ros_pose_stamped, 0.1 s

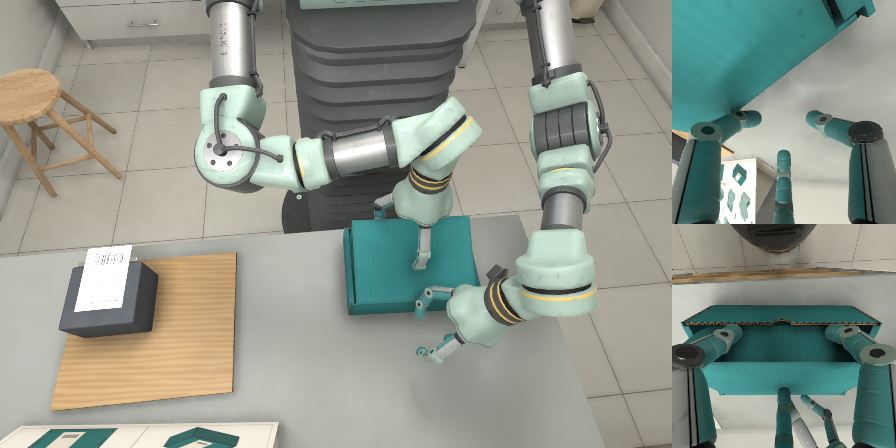R 431 31 96, 12 0 -99, 53 85 7, 105, tips 0 -60 147, 52 30 147, -53 31 146. L 602 41 62, 5 -42 -91, 23 89 -40, 58, tips 0 37 146, 32 -19 146, -32 -19 147. Base. Camera 708 -139 697, -46 5 -89, 10 100 1
right_pose: {position: {x: 0.4315, y: 0.0313, z: 0.0957}, orientation: {x: 0.278, y: 0.959, z: 0.017, w: 0.060}}
right_gripper: {position: 0.1048}
right_thumb: {thumb_x: 0.0000, thumb_y: -0.0604, thumb_z: 0.1469}
right_index: {index_x: 0.0519, index_y: 0.0299, index_z: 0.1469}
right_middle: {middle_x: -0.0526, middle_y: 0.0305, middle_z: 0.1463}
left_pose: {position: {x: 0.6024, y: 0.0409, z: 0.0619}, orientation: {x: 0.107, y: 0.970, z: -0.211, w: 0.047}}
left_gripper: {position: 0.0579}
left_thumb: {thumb_x: 0.0000, thumb_y: 0.0367, thumb_z: 0.1461}
left_index: {index_x: 0.0318, index_y: -0.0191, index_z: 0.1465}
left_middle: {middle_x: -0.0319, middle_y: -0.0186, middle_z: 0.1465}
base: {forward: 0.0000, left: 0.0000, turn_left: 0.000}

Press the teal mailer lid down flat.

right_pose: {position: {x: 0.4308, y: 0.0304, z: 0.0917}, orientation: {x: 0.278, y: 0.960, z: 0.009, w: 0.029}}
right_gripper: {position: 0.1017}
right_thumb: {thumb_x: 0.0000, thumb_y: -0.0582, thumb_z: 0.1473}
right_index: {index_x: 0.0491, index_y: 0.0315, index_z: 0.1473}
right_middle: {middle_x: -0.0519, middle_y: 0.0295, middle_z: 0.1465}
left_pose: {position: {x: 0.6017, y: 0.0407, z: 0.0602}, orientation: {x: 0.109, y: 0.970, z: -0.210, w: 0.049}}
left_gripper: {position: 0.0622}
left_index: {index_x: 0.0392, index_y: -0.0202, index_z: 0.1469}
left_middle: {middle_x: -0.0320, middle_y: -0.0187, middle_z: 0.1465}
base: {forward: 0.0000, left: -0.0001, turn_left: 0.000}
